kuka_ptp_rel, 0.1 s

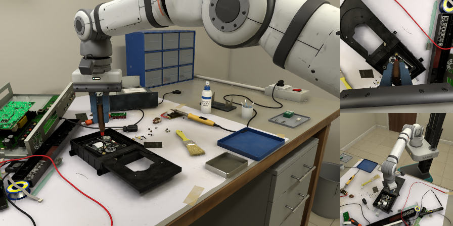R joints -50 60 40 0 79 -138, 539 562 124, 0 0 -100, -12 99 0, 15. Torso joints 402. Camera -95 372 363, 94 2 -33, 3 -100 1

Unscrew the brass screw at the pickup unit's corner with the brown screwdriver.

PTP_REL {A1 0.07, A2 0.26, A3 -0.38, A4 0.03, A5 0.13, A6 12.34}
GRIP(5.8)
